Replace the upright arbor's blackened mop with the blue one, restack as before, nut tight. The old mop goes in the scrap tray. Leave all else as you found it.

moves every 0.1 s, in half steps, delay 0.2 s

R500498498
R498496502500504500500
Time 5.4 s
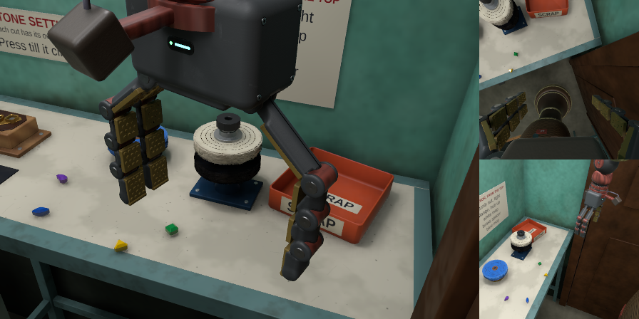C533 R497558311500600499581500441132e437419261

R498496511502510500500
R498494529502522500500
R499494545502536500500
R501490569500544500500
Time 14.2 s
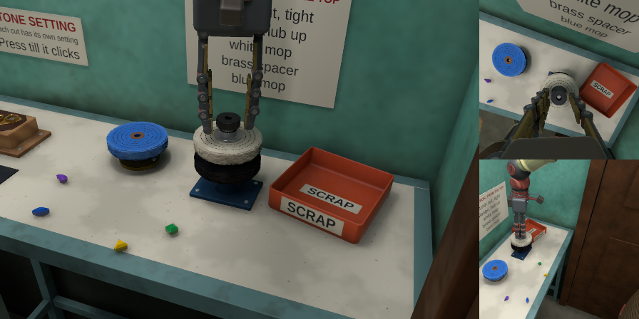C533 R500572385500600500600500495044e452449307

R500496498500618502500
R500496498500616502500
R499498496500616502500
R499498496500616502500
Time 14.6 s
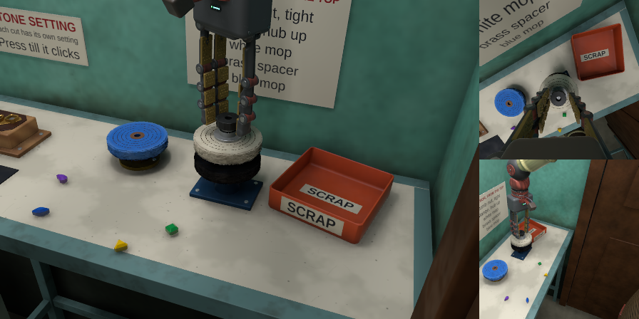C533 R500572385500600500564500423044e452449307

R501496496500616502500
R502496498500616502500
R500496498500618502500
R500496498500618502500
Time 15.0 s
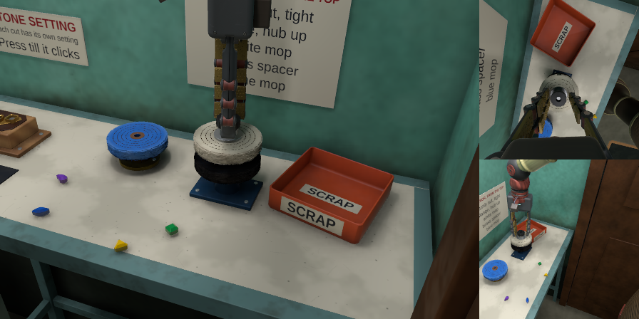C533 R500572385500600500489500401044e452449307

R499496496500616502500
R499498496500616502500
R499498496500616502500
R500496498500616502500
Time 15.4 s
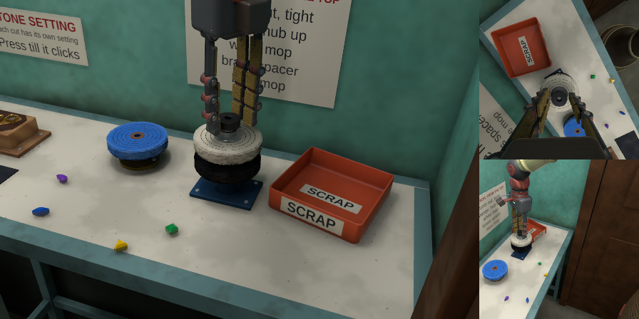C533 R500572385500600501419500441044e452449307

R500496498498612502479
R500496498498590500500
R502498498500562500500
R499496496500532500500
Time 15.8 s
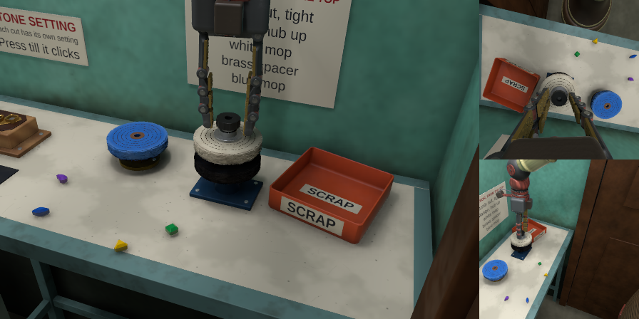C533 R499572385499600500401499516044e452449307

R499496496
hold
hold
hold
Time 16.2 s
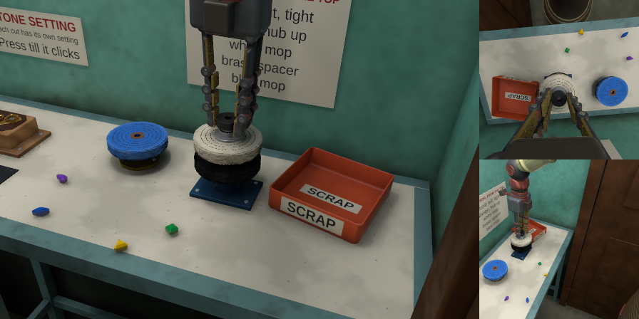C533 R499572385500600500407500536032e452450307

hold
R502496498502456500500
R502496498502410498500
R502496498502386498500
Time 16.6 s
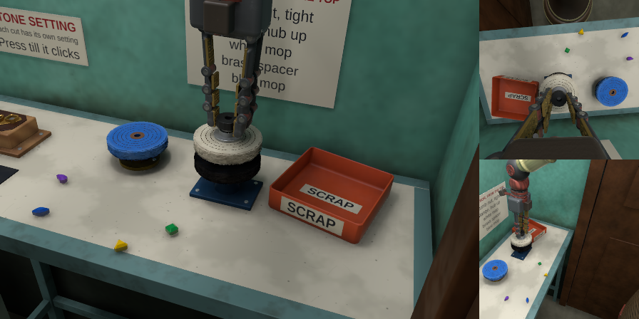C533 R499572385500600500406500534031e452450307

R502496498502386498500
R502496498502386498500
R502496498502386498500
R502496498504386497500
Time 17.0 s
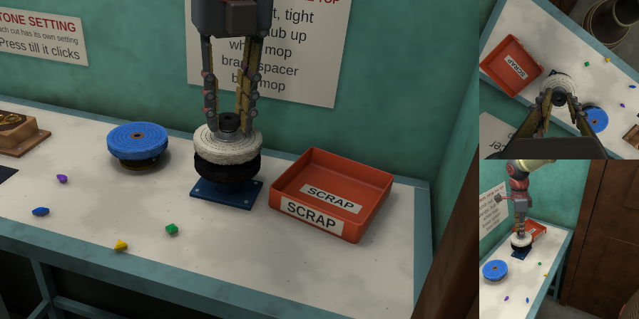C533 R499572385499600499409499459031e452450307

R502496498504386497500
R502496498504386497500
R500496498504386497500
R500496498504386497500
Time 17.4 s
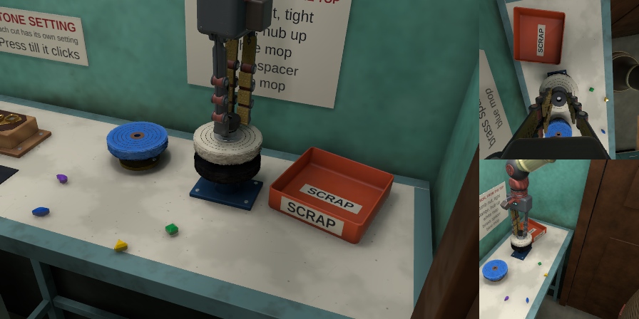C533 R500572385499600499466499406031e452450307

R500496498504384499500
R499496496504384499500
R499496496504386499500
R499496496502386500500
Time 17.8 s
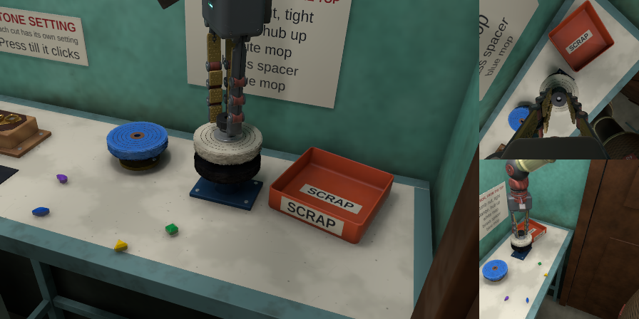C533 R500572385500600499545499411031e452450307

R499496496502386500500
R499496496502386500500
R499496496502386500500
R499496496500386500500
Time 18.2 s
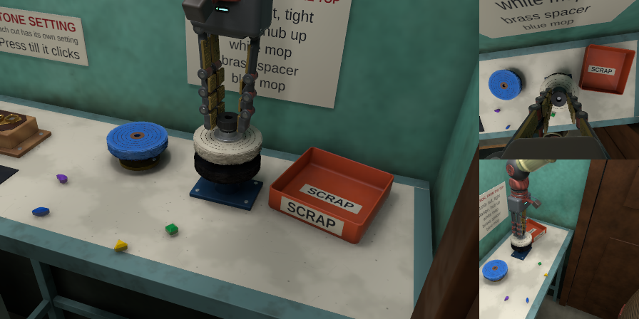C533 R500572385500600500595500470031e451450307

R499496496502386498500
R501496496502386498500
R501496496502386498500
R501496496502386498500
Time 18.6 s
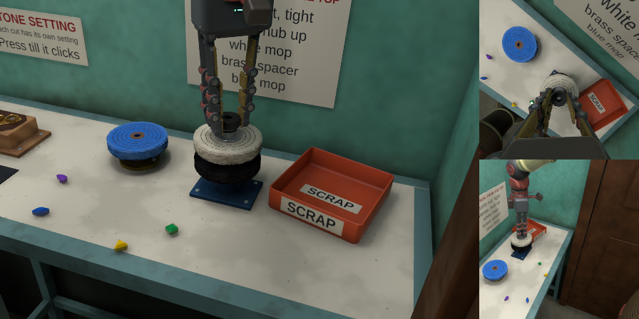C533 R499572385499600500588501547031e452450307

R501496496502386498500
R501496496503384495500
R501496496504390497512
R501496496504412497500
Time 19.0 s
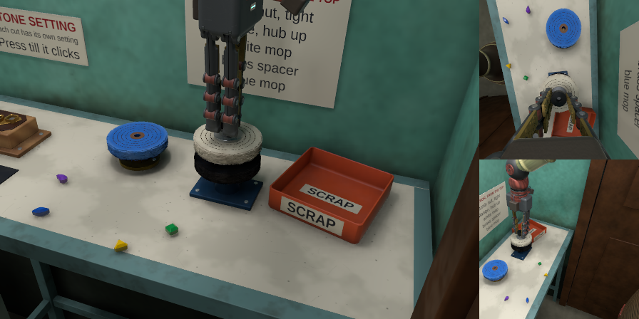C533 R499572385499600499528501596031e452450307

R501496496504438497500
R501496496504468497500
hold
R502496498502498500500
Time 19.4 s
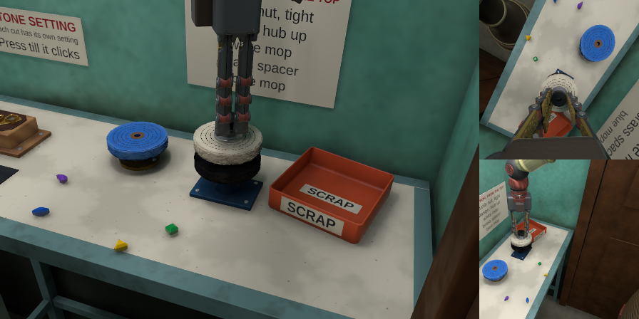C533 R499572385500600499472501596033e452450307

hold
hold
hold
hold
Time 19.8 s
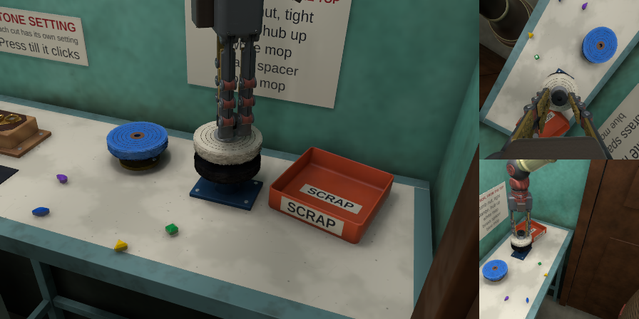C533 R500572385500600500470500595043e451450307

hold
hold
R499496496500546500500
R499496496500590502500
R499496496500612502500
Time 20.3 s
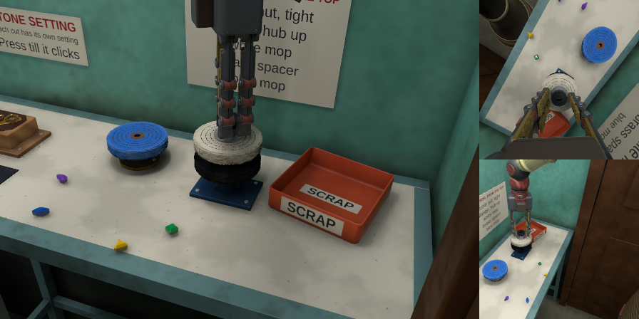C533 R500572385500600500472500596043e451450307

R501496496500614502500
R502496498500614502500
R500496498500614502500
R499496496498614502500
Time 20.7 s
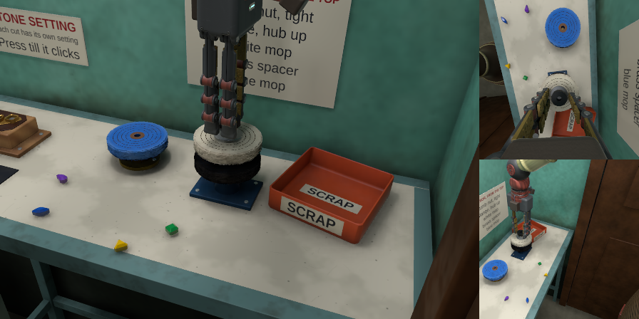C533 R500572385500600501547500588043e451450307

R499496496498614502500
R502496498500614500500
R502494498500614500500
R499494496500614502500
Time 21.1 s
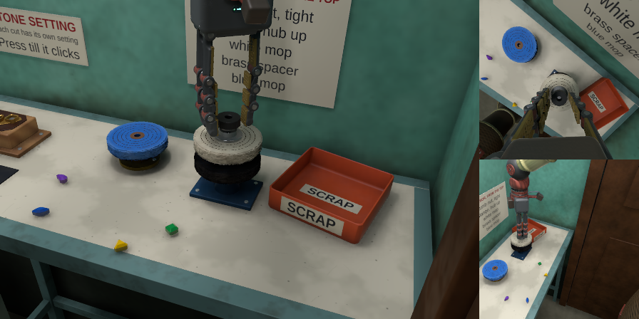C533 R499572385500600500596500528043e451450307

R499496496500614502500
R499496496500614502500
R500496498500614502500
R500496498500614502500
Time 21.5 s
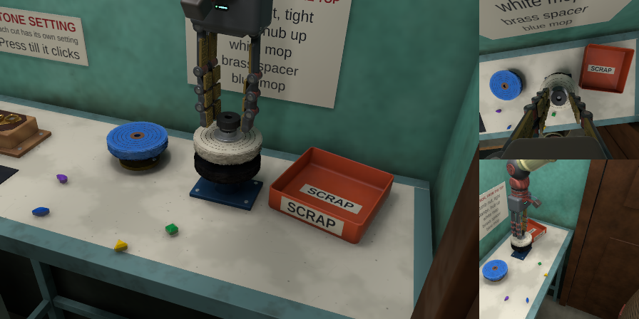C533 R500572385500600500587500450043e451449306

R501496496500614502500
R501496496500614502500
R499496496500614502500
R499496496500614502500
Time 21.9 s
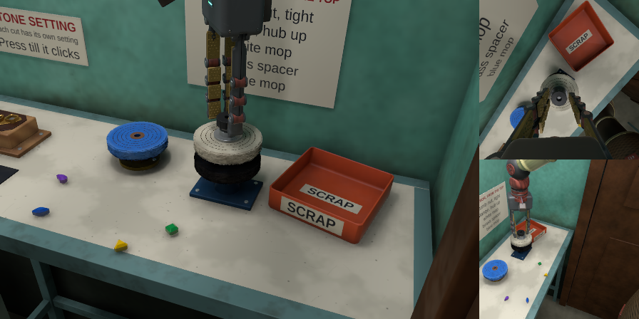C533 R500571385500600500524500403043e451449306

R500496498500614502500
R500494498500614502500
R499496496498614502500
R499496496498614502500
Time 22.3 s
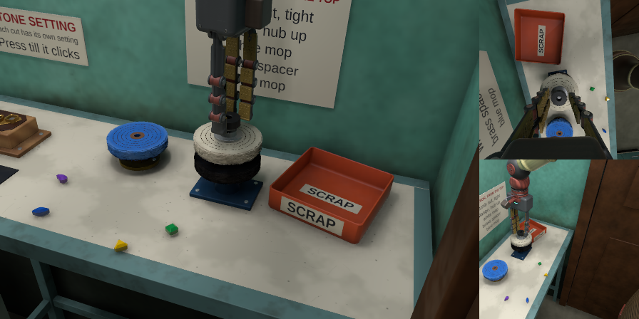C533 R499571385500600501447500415043e451449306

R502496498500614500500
R502494498500614500500
R499494496500610500479
R499496496500588502500
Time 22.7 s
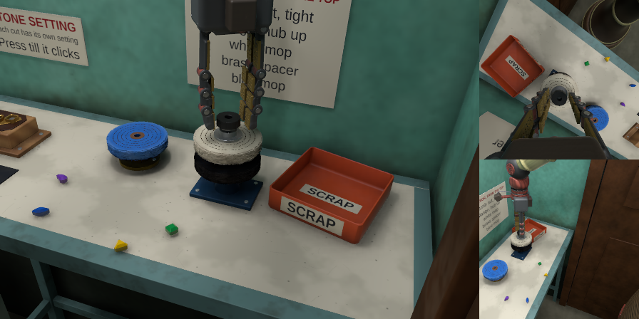C533 R500571385500600500402500479043e451449307

R500496498500560502500
R500498498500532500500
hold
hold
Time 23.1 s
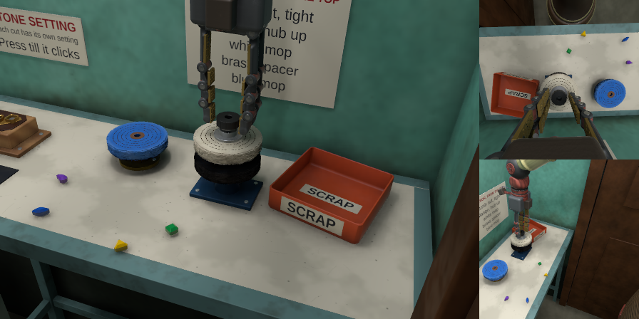C533 R499571385499600500406499533043e451449306

hold
hold
hold
hold
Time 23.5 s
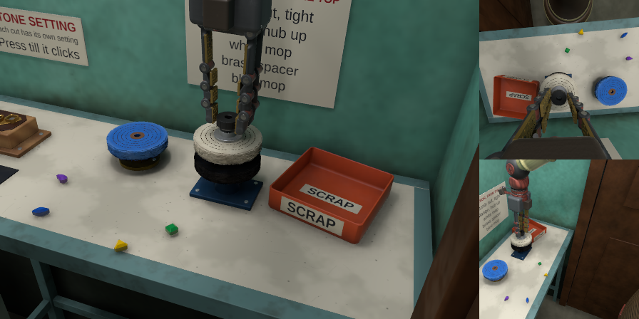C533 R499571385500600500407500535033e451449307

R501496496500456500500
R501496496502412500500
R502496498502388500500
R502496498502386498500
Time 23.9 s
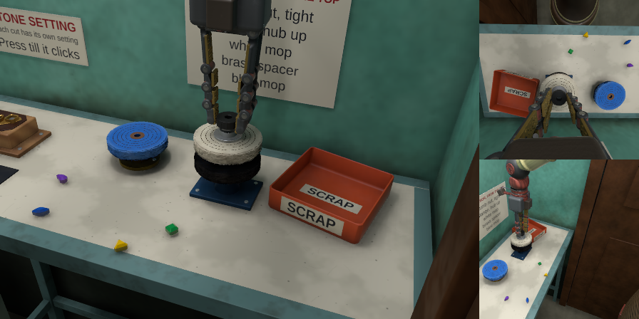C533 R499571385500600500401500517031e451449307

R500496498502384498500
R500496498502386498500
R500496498502386498500
R500496498502386498500
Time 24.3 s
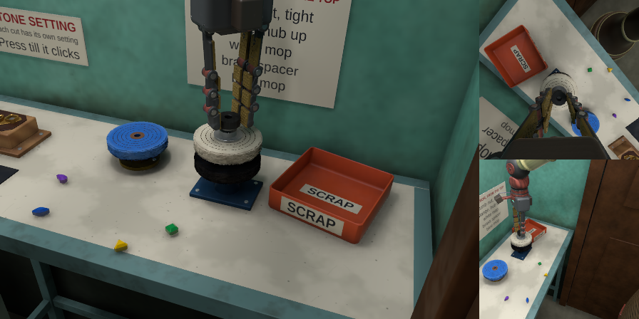C533 R499571385499600500419499441031e451450307

R499496496504386497500
R499496496504386497500
R499496496504386497500
R499496496504386499500
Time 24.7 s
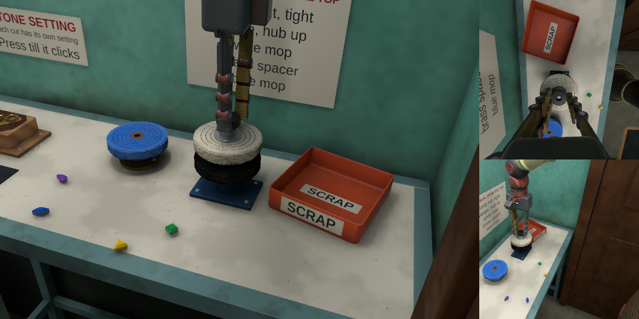C533 R500571385499600499486499401031e451450307

R499496496502386500500
R499496496502386500500
R499496496502386500500
R499496496502386500500
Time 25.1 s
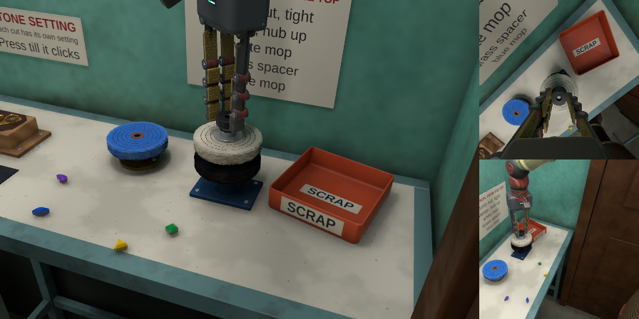C533 R500571385500600500561500421031e451449307

R499496496502384500500
R499496496502384500500
R499496496502386498500
R499496496500386498500
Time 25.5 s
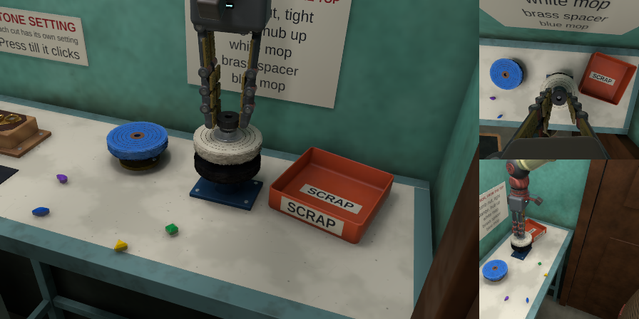C533 R500571385500600500599500490031e451449306

R499496496500386498500
R499496496502386498500
R499496496502386498500
R499496496502386498500
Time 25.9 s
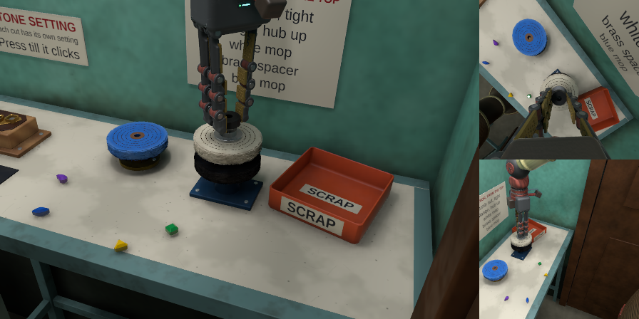C533 R499571385499600500577501564031e451450306

R499496496504386497500
R501496496504390497512
R501496496504412497500
R501496496504438497500
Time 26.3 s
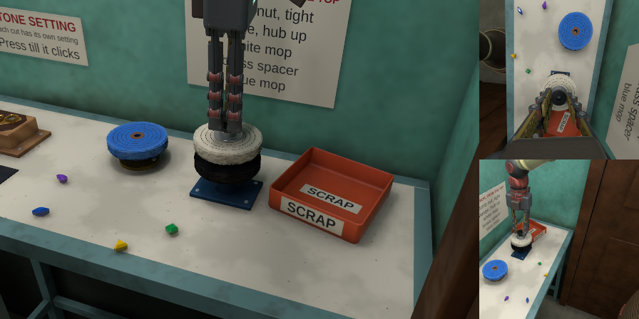C533 R499571385499600499508501600031e451450307

R501496496504468499500
hold
hold
hold
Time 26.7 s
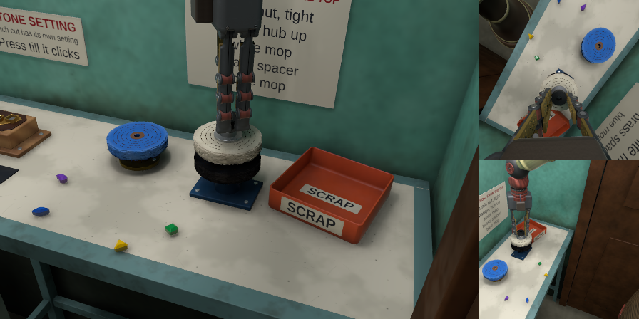C533 R499571385499600500470500595035e451450306

R500496498
hold
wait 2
R500496498500544500500
R500496498500588500500
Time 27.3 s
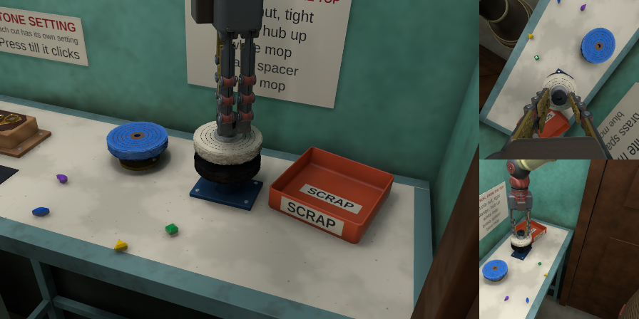C533 R499571385500600501471499596043e451449306

R500496498498612500500
R501496496500614502500
R501496496500614502500
R499496496500614502500
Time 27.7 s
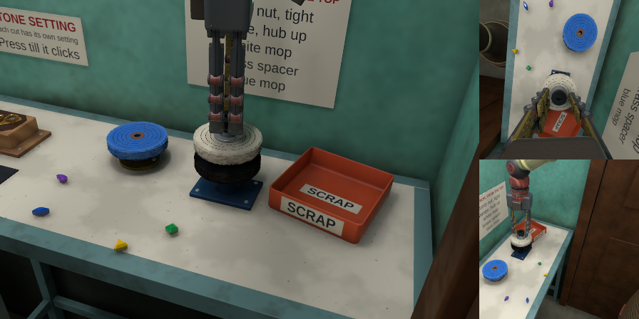C533 R499571385500600500519500598043e451449306

R500496498500614502500
R500496498500614502500
R501496496500614502500
R501496496498614500500
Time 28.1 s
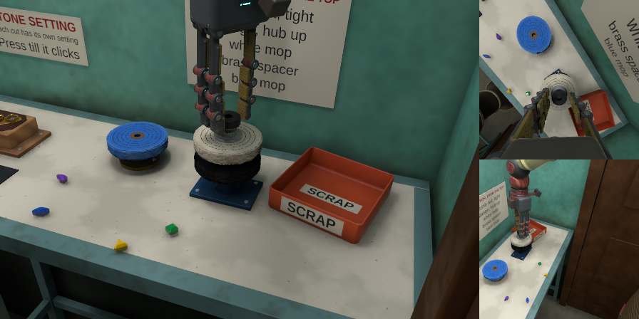C533 R499571385500600500584500555043e451449306

R499496496498614500500
R500496498500614502500
R500496498502614502500
R501496496500614502500
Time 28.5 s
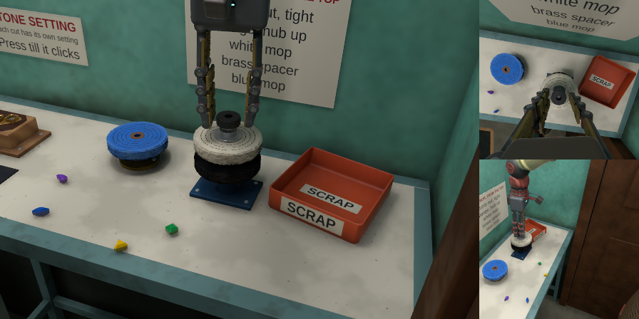C533 R500571385500600500598500478043e451449306

R499496496500614502500
R500498498500614502500
R500498498500614502500
R499496496500614502500
